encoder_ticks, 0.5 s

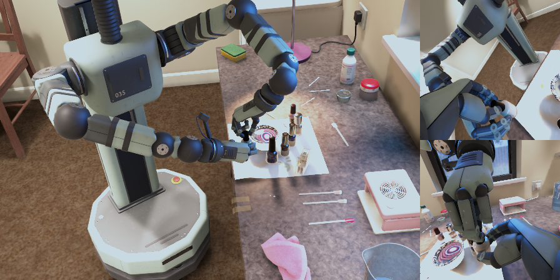R joints 104 9 59 80 -3 -18 -8, 511 176 117, -47 70 -54, 84 55 -1, 22, tips 10 20 105, 20 54 106, 6 54 106, -9 36 47. L joints 128 20 16 67 -44 -86 -87, 504 180 157, 0 0 -100, 64 77 0, 8, tips 14 -29 104, 20 -51 106, 5 -49 106, -9 -37 47. Torso joints 573. Camera 1313 -381 955, -67 37 -64, 53 84 -8
3229,2156,2725,2953,2009,1849,1955,22,10,20,105,20,54,106,6,54,106,-9,36,47,3508,2280,2231,2816,1550,1064,1062,8,14,-29,104,20,-51,106,5,-49,106,-9,-37,47,573

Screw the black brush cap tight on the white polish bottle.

3228,2157,2725,2954,2007,1848,1954,6,13,53,92,17,36,100,5,37,98,-9,36,47,3484,2279,2259,2785,1542,1014,1039,0,13,-43,99,18,-42,103,5,-40,102,-9,-37,47,573
